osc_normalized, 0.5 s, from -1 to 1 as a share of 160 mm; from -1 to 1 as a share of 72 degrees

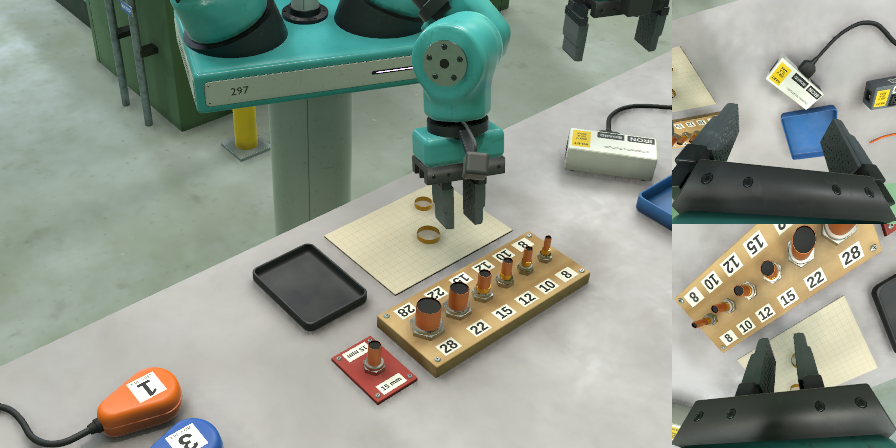R 750 1 78, 26 0 -96, -1 -100 0, 24. L 598 259 192, 0 0 -100, 0 100 0, 94. Camera 1524 -361 729, -76 21 -62, 26 97 0

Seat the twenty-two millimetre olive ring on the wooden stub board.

[-0.623, -0.005, -0.118, 0.004, 0.004, 0.000, 0.48, 0.000, 0.000, 0.000, 0.000, 0.000, 0.000, -1.00]
